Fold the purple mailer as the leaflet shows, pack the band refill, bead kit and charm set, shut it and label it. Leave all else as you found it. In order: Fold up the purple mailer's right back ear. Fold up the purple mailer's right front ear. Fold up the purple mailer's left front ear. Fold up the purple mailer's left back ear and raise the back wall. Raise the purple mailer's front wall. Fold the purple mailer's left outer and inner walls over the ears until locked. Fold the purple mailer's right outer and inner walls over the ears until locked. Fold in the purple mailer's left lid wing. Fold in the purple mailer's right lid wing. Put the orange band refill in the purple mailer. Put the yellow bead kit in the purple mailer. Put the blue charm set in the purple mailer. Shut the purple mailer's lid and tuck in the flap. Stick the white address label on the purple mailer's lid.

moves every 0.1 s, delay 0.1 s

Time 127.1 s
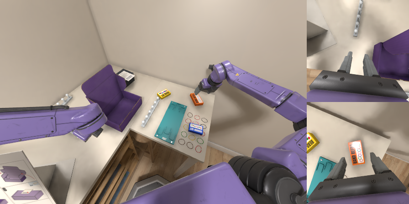C550 R576629376495595531599500515073e623574287 L430618303455587521542500591035e391534249 E482550

hold
L500500500
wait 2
R499508502
R497517504500499500500
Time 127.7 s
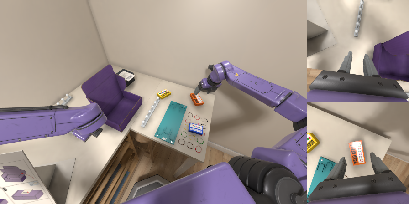C550 R576629376495595531599500515073e622574288 L429617303455587521542500591035e391534249 E482550

R495529506
R494535507500498500500
R496536506
R498533503
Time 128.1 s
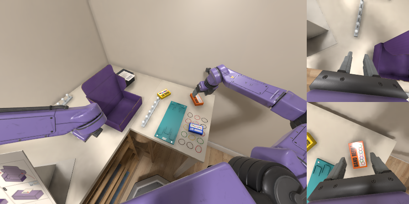C550 R575636378495595530599500516073e621574290 L430617303455587521542500591035e391534249 E482550

R499526501
R500520500
hold
hold
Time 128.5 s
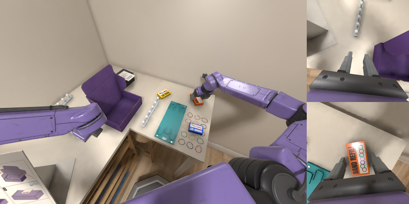C550 R574646379495595530599500517073e620574292 L429617303455587521542500591035e391534249 E482550

hold
hold
R500500499500500500497
hold
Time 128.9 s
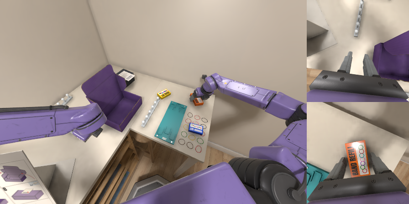C550 R574648379495595530599500517073e620574293 L430618303455587521542500591035e391534249 E482550

R500500500500500500497
hold
R500500500500500500497
hold
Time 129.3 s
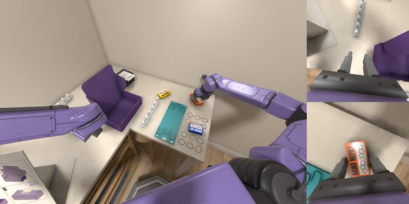C550 R574648379495595530599500517064e620574293 L430618303455587521542500591035e391534249 E482550

R499500500500500500497
hold
R500500500500500500497
hold
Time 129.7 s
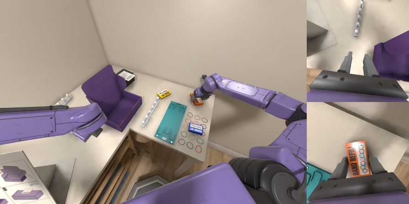C550 R574648379495595530599500517058e619574293 L429617303455587521542500591035e391534249 E482550

R500500500500500500497
hold
R500500500500500500497
hold
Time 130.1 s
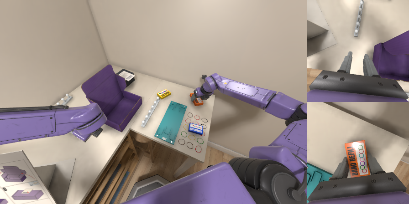C550 R574648379495595530599500517054e619574293 L429617303455587521542500591035e391534249 E482550

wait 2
R500491500
R500480500
R499466500
R496456499500499500500
